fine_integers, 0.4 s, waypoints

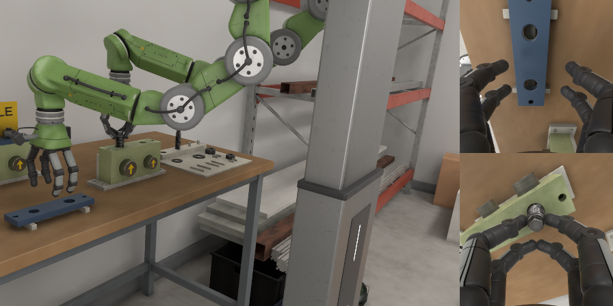R 525 140 141, 0 0 -100, 46 89 0, 18, tips 18 -17 146, 18 17 147, -18 6 143, -18 -7 143. L 436 414 68, 0 0 -100, 100 0 0, 70, tips 18 44 147, 18 -42 147, -18 -42 147, -18 43 147. Base. Camera -428 957 426, 54 -80 -25, -81 -58 9
52544,14020,14096,7432,30506,16,1807,1765,-1713,14623,1842,1694,14669,-1842,640,14277,-1842,-664,14286,43622,41443,6787,22161,22248,-42,7005,1842,4357,14707,1842,-4248,14686,-1842,-4248,14686,-1842,4257,14684,0,0,0

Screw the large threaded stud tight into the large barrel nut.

52610,13934,14101,7958,30389,-17,207,1851,621,13488,1842,-1615,12865,-1842,-1430,13018,-1842,1438,13030,43637,41444,6782,22165,22251,-38,7028,1842,4340,14707,1842,-4284,14687,-1842,-4284,14687,-1842,4293,14685,16,2,-1
